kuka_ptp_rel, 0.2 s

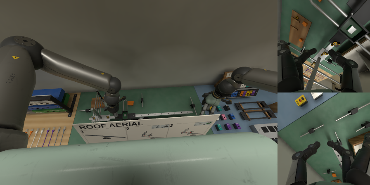R joints 93 79 -123 106 -60 -8 -43, 388 -475 184, 0 0 -100, -92 39 0, 18, tips 0 -19 145, 23 102 129, 0 17 147, -23 101 131. L joints 91 19 -127 116 -68 -19 -143, 396 155 174, 9 20 -97, -85 -50 -18, 32, tips 0 22 143, 23 -98 133, 0 -28 146, -23 -102 129. Torso joints 935. Base. Camera 123 -7 846, 52 -3 -85, -7 -100 0

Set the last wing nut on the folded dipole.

R: PTP_REL {A1 -0.01, A2 -0.09, A3 0.00, A4 -0.09, A5 0.00, A6 0.06, A7 0.01}
R: GRIP(18.6)
L: PTP_REL {A1 0.07, A2 -0.77, A3 3.09, A4 -4.04, A5 -1.46, A6 4.58, A7 7.24}
L: GRIP(38.4)
L: SET_thumb({thumb_x 0.0, thumb_y -1.8, thumb_z 0.2})
